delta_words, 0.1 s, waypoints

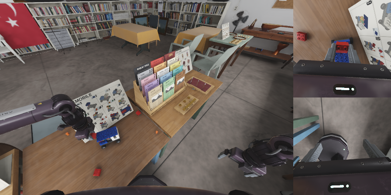R 449 613 103, 0 100 -1, 77 0 -63, 110. L -334 586 248, -1 100 0, -16 0 99, 30. Base. Head 0 46. Camera 717, 0 72 70, 100 0 0

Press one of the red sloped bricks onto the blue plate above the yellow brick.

R right 0 tipaway 1 L right 26 down 7 away 7 ccw 13 close 30 B500500500 E501501
